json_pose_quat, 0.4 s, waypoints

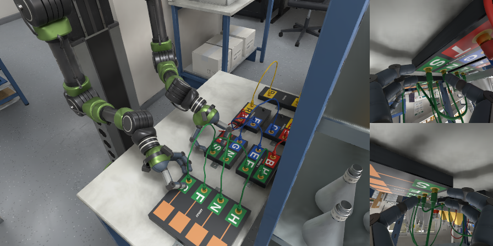R 585 -244 40, 70 23 -68, -48 86 -20, 48, tips 0 -32 130, 12 35 129, -12 31 131. L 584 -93 36, 56 -41 -72, 76 60 25, 49, tips 0 32 129, 12 -36 131, -12 -31 131. Base. Camera 878 -567 689, -48 55 -69, 79 61 -7
{"right": {"position": [0.585, -0.244, 0.040], "rotation": [0.402, -0.268, 0.875, 0.010], "gripper": 0.048, "thumb": [0.000, -0.032, 0.130], "index": [0.012, 0.035, 0.129], "middle": [-0.012, 0.031, 0.131]}, "left": {"position": [0.584, -0.093, 0.036], "rotation": [0.371, 0.447, 0.813, -0.048], "gripper": 0.049, "thumb": [0.000, 0.032, 0.129], "index": [0.012, -0.036, 0.131], "middle": [-0.012, -0.031, 0.131]}, "base": [0.000, 0.000, 0.000]}

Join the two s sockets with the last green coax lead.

{"right": {"position": [0.553, -0.250, 0.056], "rotation": [0.403, -0.257, 0.878, 0.002], "gripper": 0.051, "thumb": [0.000, -0.033, 0.129], "index": [0.012, 0.040, 0.133]}, "left": {"position": [0.557, -0.082, 0.056], "gripper": 0.047, "thumb": [0.000, 0.033, 0.129], "index": [0.012, -0.032, 0.131]}}
